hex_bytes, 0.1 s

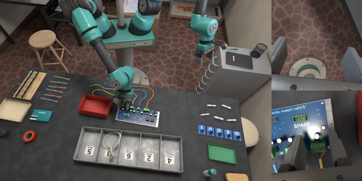R -74 809 407, -9 88 -46, -98 -1 19, 40. L 409 713 669, 16 92 -37, -80 -11 -60, 94. Camera 851, 0 85 53, 100 1 0

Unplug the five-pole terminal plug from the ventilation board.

800800800800800800FFF800800800800800800000
